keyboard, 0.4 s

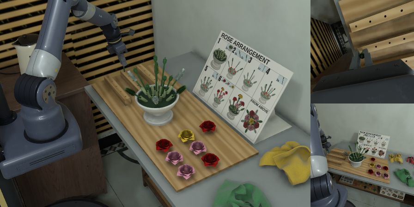R -207 925 1628, 19 98 10, 48 0 -88, 14. Base. Camera 1841, -4 58 81, 100 6 0

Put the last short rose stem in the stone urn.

> r13 s1 x14
